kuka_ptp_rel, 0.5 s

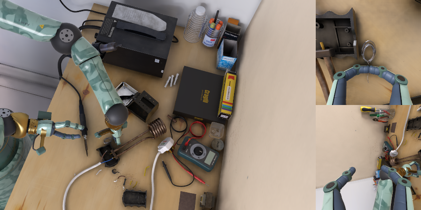R joints 121 44 -125 140 5 -73 -68, 434 -73 266, 95 23 -21, -20 -5 -98, 42, tips 0 -27 96, 0 26 97. L joints 86 9 -114 51 99 -64 -10, 501 49 -2, 0 0 -100, -61 79 0, 0, tips 0 5 83, 0 -2 84. Torso joints 327. Camera 594 -419 1104, 1 50 -87, 97 22 14

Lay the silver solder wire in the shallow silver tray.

R: GRIP(42.6)
L: PTP_REL {A1 4.47, A2 4.02, A3 1.03, A4 7.95, A5 -0.35, A6 -2.62, A7 2.22}
L: GRIP(0.3)
